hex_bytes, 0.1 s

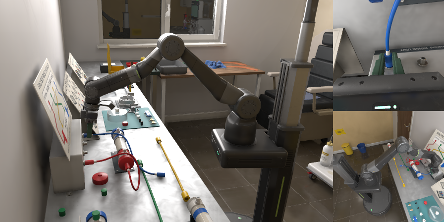R -335 570 1183, -15 99 -5, 28 -1 -96, 16. Base. Camera 663, 1 36 93, 100 -3 0

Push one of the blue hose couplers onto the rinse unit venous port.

85D8018037FA847800FFB800800800
